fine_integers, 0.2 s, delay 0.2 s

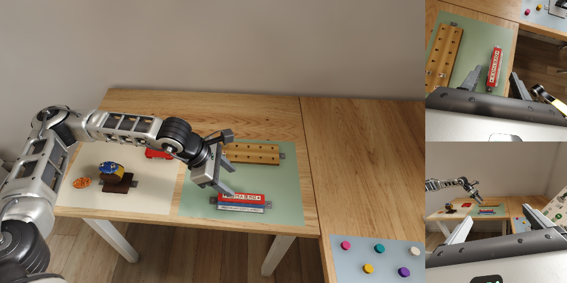R 300 -252 289, 59 80 -7, 80 -57 18, 110. L 469 215 128, 44 -37 -82, -64 -77 0, 61. Camera 259 -53 715, 33 53 -78, 83 -55 -3
30037,-25216,28943,-16868,-10535,-17232,11000,46910,21468,12842,26493,-9529,8355,6079

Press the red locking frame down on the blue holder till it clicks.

done
